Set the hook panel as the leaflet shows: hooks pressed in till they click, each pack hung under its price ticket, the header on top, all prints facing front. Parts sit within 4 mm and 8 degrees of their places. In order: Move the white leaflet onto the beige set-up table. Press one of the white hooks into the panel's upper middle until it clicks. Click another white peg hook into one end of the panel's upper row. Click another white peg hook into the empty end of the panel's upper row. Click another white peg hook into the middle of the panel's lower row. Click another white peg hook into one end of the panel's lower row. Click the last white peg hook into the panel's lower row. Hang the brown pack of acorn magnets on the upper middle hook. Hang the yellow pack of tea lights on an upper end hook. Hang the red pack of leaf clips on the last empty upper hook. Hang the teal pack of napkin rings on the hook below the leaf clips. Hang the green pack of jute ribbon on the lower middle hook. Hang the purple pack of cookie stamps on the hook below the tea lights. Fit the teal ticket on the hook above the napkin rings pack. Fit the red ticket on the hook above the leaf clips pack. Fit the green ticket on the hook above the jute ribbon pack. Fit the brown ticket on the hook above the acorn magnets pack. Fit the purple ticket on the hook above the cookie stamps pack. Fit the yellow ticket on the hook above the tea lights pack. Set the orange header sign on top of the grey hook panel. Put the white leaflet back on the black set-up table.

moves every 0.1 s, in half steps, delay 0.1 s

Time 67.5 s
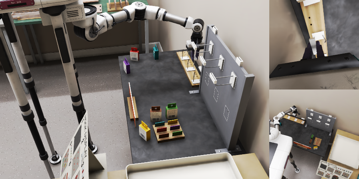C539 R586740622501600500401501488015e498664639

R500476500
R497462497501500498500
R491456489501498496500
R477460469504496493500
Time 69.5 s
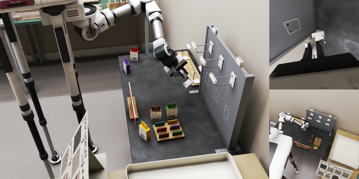C539 R562720548562573528430568480015e514644612

R518502422507510460500
R511498428507512460500
R504498432506512462500
R501496435506512462500e514502408
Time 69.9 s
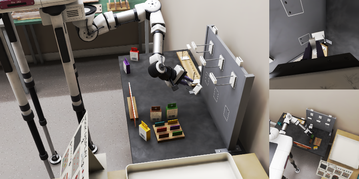C539 R565720532582551526450586489015e520649594

R497496438505512460500e509494402
R494492441505514460500e502484398
R491492444504514461500e499498403
R490492446504512463500e497512415
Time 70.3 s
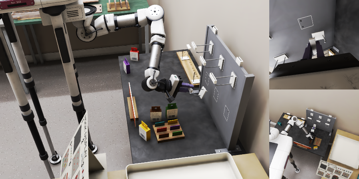C539 R564719520594526520474597495015e521647574

R489494450505512466500e492516415
R501494460504510470500e491508432
R515492473503508478500e491502451
R525496487502504488500e496502480
